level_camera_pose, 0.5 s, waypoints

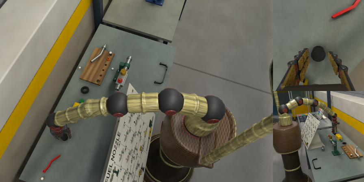R -320 1511 433, 0 100 0, -96 0 -29, 56. Base. Camera 1556, 8 89 45, 100 -9 0
R420878358500600500404500471056 B500500500

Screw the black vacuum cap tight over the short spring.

R420880358499600500404499471036
